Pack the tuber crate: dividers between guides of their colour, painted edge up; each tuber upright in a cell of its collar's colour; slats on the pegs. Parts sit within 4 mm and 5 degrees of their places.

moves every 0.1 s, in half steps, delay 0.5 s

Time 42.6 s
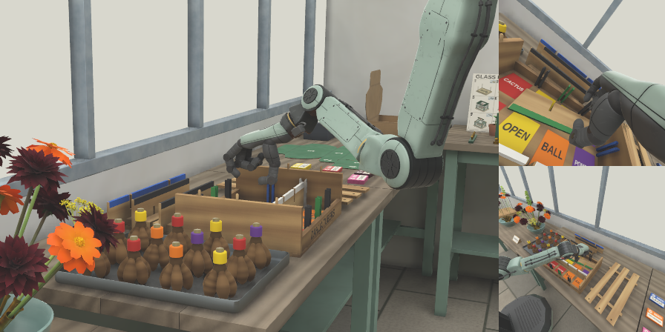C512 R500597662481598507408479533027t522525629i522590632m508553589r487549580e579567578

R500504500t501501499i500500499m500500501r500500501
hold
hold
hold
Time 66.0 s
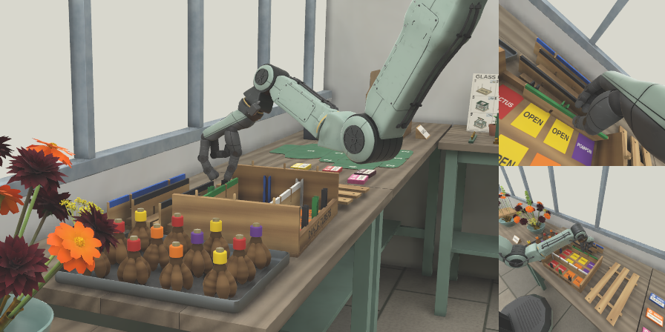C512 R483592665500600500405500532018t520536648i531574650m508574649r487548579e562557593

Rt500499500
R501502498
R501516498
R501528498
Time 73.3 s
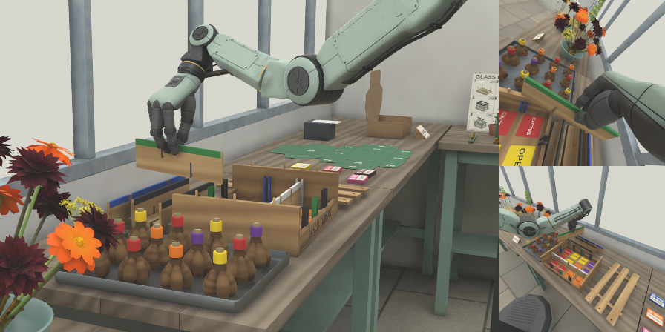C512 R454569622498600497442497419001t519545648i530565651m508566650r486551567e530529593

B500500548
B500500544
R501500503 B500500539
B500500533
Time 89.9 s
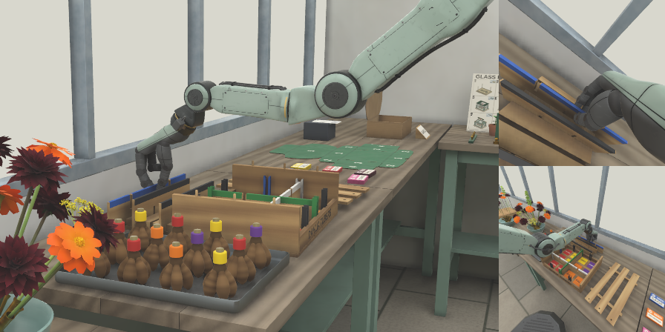C512 R442601667500600500408500539004t519543649i532566651m508566650r487548580e550538626

R500462500r500500497
R500454500t501513496r500500497
R500434500r500501497
R501414498r500501497
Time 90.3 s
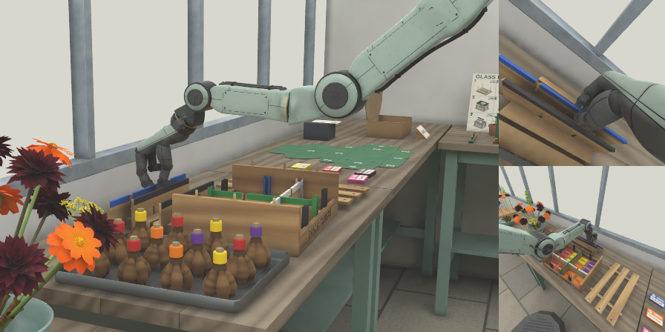C512 R442601667500600500408500539001t519545648i531566650m508566649r487549577e550539626

R505402498
R517402498r500501497
R542422493500498500500
R565446488
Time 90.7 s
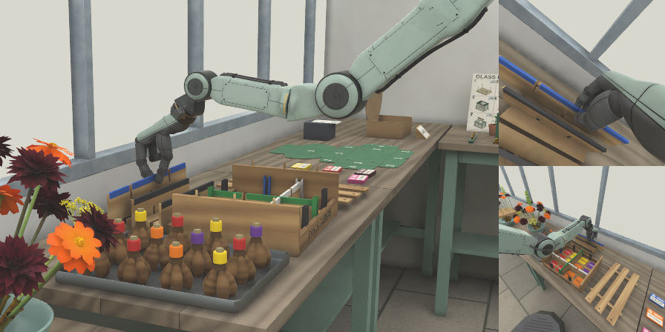C512 R442592667500600500408500539001t520545648i531565650m509565649r487549573e550539626

R584470485500496500500r500501499
R597486483503496499500
R604498482501496498500
R604500482501496498500
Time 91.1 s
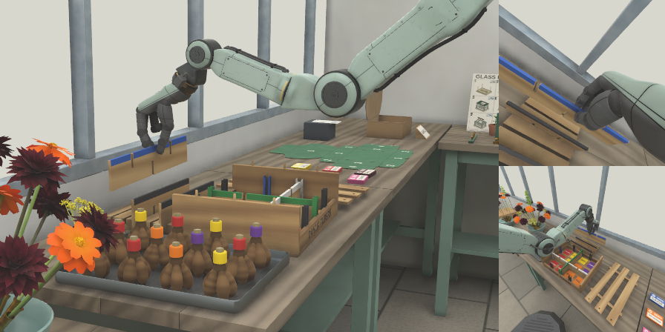C512 R444572667499600501408499539001t520545648i531565650m509565650r486550569e551540626

R604500482501496498500
R604500482501496498500
R597500483501496498500
R590500483501496498500
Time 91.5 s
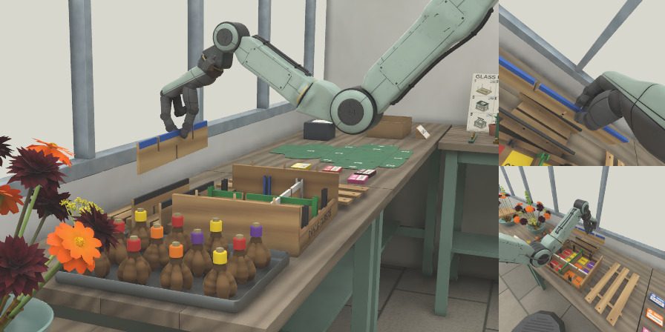C512 R463566663498600503407497537001t520545648i531565650m509565650r486551568e565551622

R570500487
R549502492499498497500
R527502496
hold
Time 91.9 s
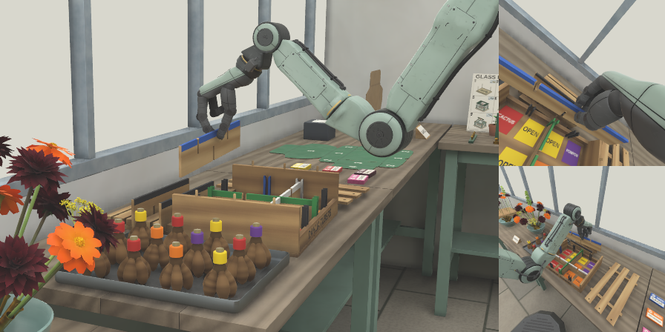C512 R486566659497600504406496534001t520545648i531565650m509565650r486551568e580561617

R502500501501500498500
hold
R500500500
R500508500
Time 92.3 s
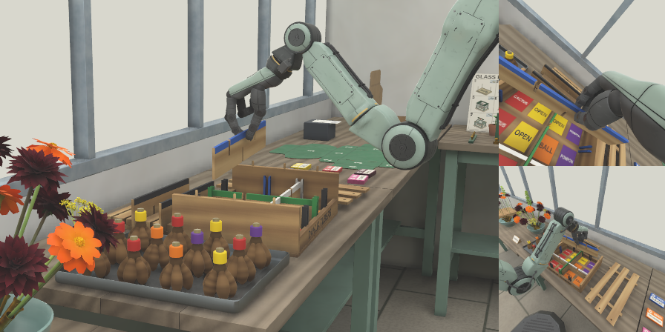C512 R499566656497600504405496532001t520545648i531565650m509565650r486551568e588565615

R501518498498502499500
R501526498
R499526497
R499524497
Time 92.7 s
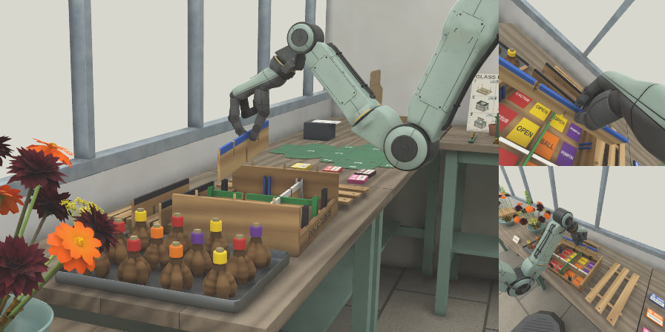C512 R500566656498600505405497532001t520545648i531565650m509565650r486551568e588564615

R501522498499502502500
R500518500
R500516500
R500514500
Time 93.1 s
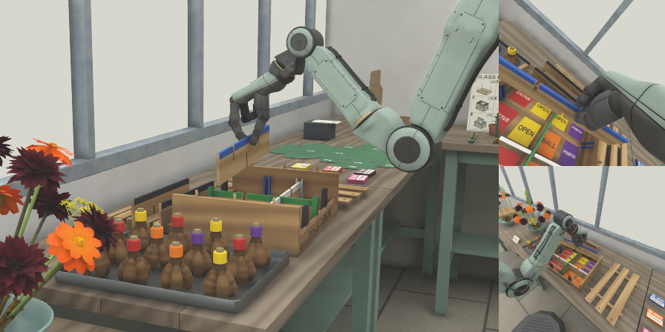C512 R500570656499600504406497533001t520545648i531565650m509565650r486551568e590566613

R500510500
R500506500498500499500
R501506498497500501500
R500506500497500501500
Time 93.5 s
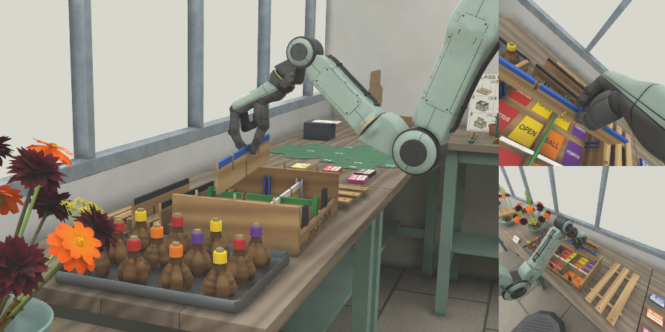C512 R500574656498600504406497534001t520545648i531565650m509565650r486551568e592566612

R501510503497500501500
R501512503496500503500
R503518504
R501520503497500501500
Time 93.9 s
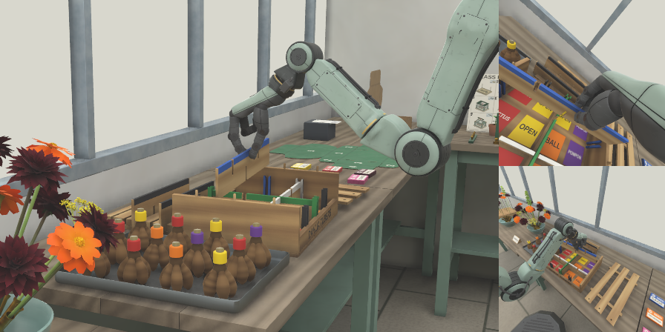C512 R500577656498600503406498534001t520545648i531565650m509565650r486551568e593567611

R500520500
R500512500
hold
R501500498
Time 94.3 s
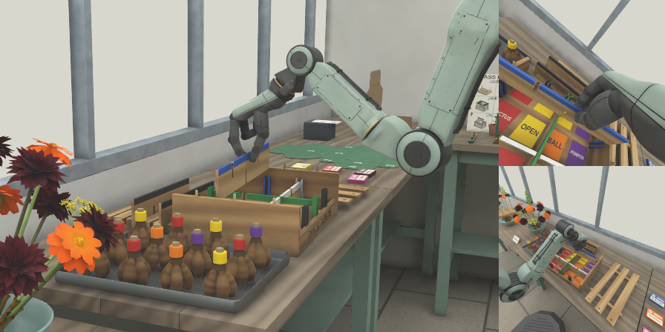C512 R500579656497600501406497534001t520545648i531565650m509565650r486551568e595567611

hold
R500500500
R500506500
R500516500
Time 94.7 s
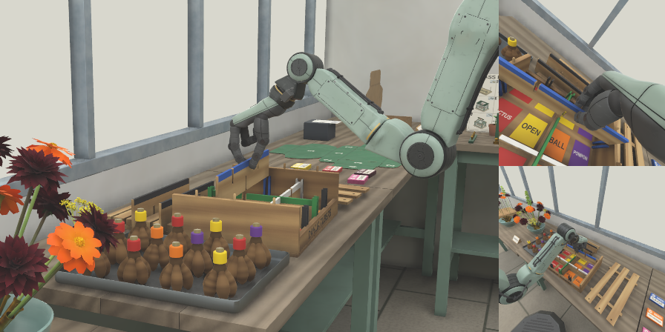C512 R500583656497600500406497534001t520545648i531565650m509565650r486551568e596568611

R500524500
R500530500
R501530498
R503526499
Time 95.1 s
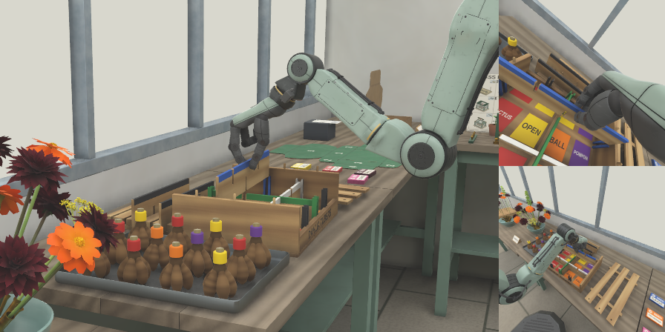C512 R500583656497600500406497534001t520545648i531565650m509565650r486551568e596568610

R500520500
R500518500
R500520500
R500524500
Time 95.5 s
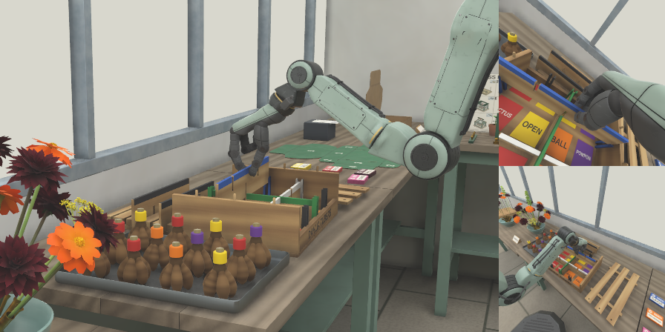C512 R500589656497600500406497534001t520545648i531565650m509565650r486551568e598568609

R500526500
R501528498
R501524498
R500518500
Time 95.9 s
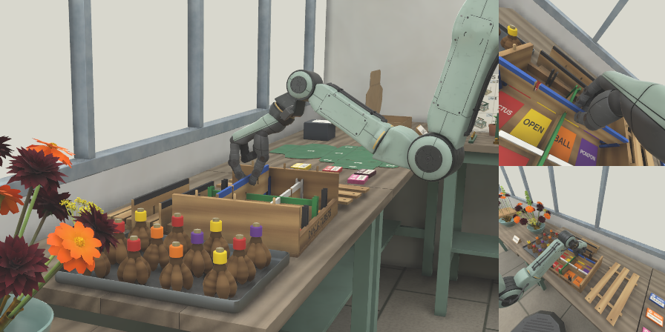C512 R500594656497600500406497534001t520545648i531565650m509565650r486551568e600569608

R502512501
hold
hold
hold
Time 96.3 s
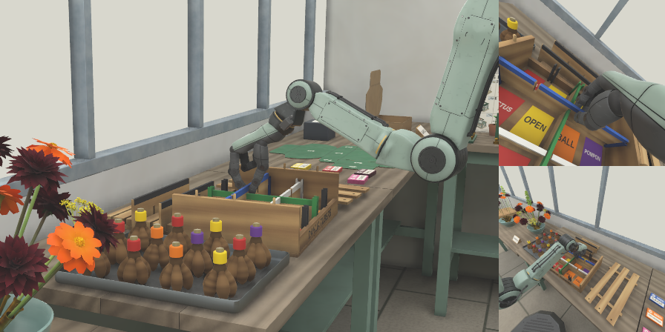C512 R500600656497600500406497534001t520545648i531565650m509565650r486551568e601569607

hold
R500500500t501509497i499495498m499496498
Rt500502500i500499500m500499500
R500500500t500499500i500501500m500501500
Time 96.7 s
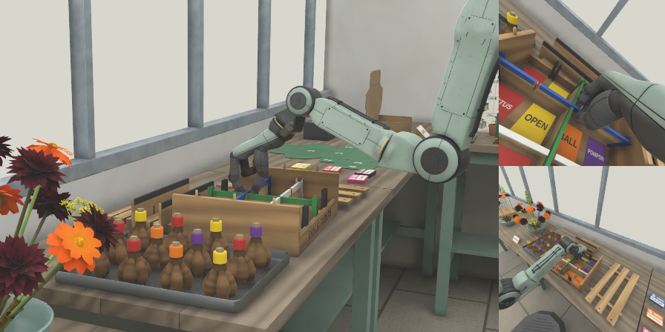C512 R500602656497600500406497534002t520545648i532565650m508566650r486551568e602569607

hold
Rt500499500i500501500m500501500
Ri500501500m500501500
R501496498t500496500i500504500m500504500
R501490498t500493500i500507500m500507500r500498504
R500472500t500495500i499506500r500499506
R497450501t500498500r500499506
R488428501r500499507
R472416501
R440436503501502498500r500499504
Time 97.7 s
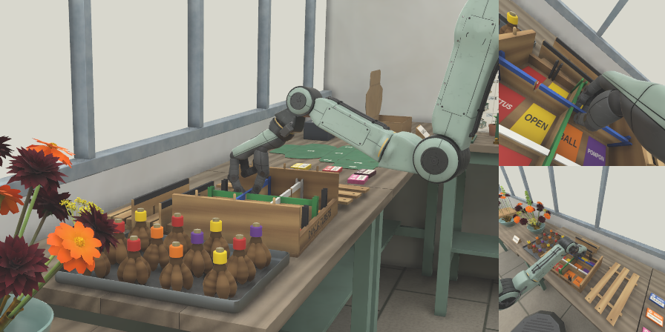C512 R500602656497600500406497534010t519541649i532569650m508570650r486551568e602569607

R411468503499504497500
R394488504499504497500
R392496505501504498500
R393498503500504500500
